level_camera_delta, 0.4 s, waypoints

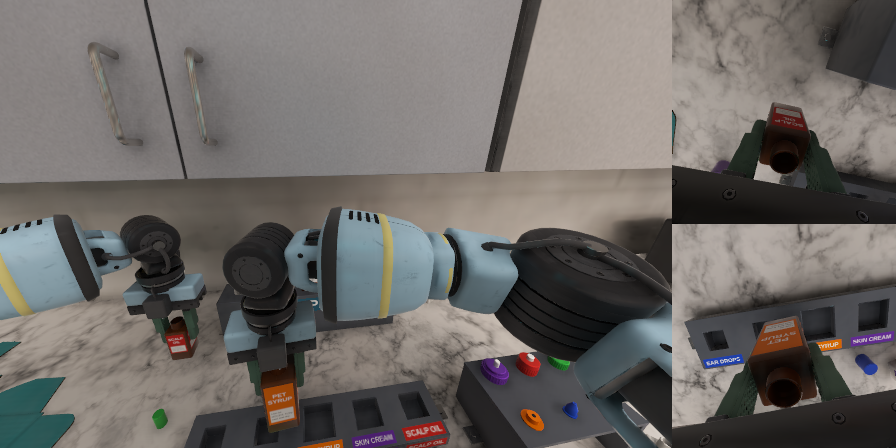R -86 338 238, 0 100 0, 98 0 21, 48. L -313 360 348, 0 100 1, 98 0 18, 38. Base. Camera 472, 0 34 94, 100 0 0

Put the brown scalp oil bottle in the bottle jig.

R498500500500500500496 L498501500500500500496 B498472469
